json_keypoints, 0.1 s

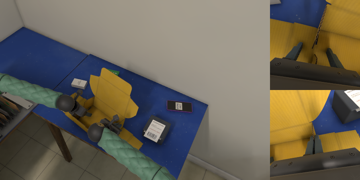R 734 -75 63, 72 -4 -69, -5 -100 0, 2. L 714 161 18, 47 -3 -88, -6 -100 0, 75. Base. Camera 247 -460 1154, 53 33 -78, 57 -82 5
{"right": {"points": [647.3, -70.2, 145.6, 734.7, -63.5, 63.0, 733.6, -85.8, 62.9]}, "left": {"points": [657.4, 165.2, 123.4, 711.3, 114.1, 17.9, 717.4, 208.8, 17.8]}, "base": [0.0, 0.0, 0.000]}

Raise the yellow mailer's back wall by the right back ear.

{"right": {"points": [639.0, -69.9, 136.4, 723.7, -63.9, 51.0, 722.8, -83.9, 51.0]}, "left": {"points": [658.1, 164.7, 110.2, 712.8, 114.8, 4.5, 717.5, 209.6, 4.8]}, "base": [-0.1, 0.0, 0.000]}
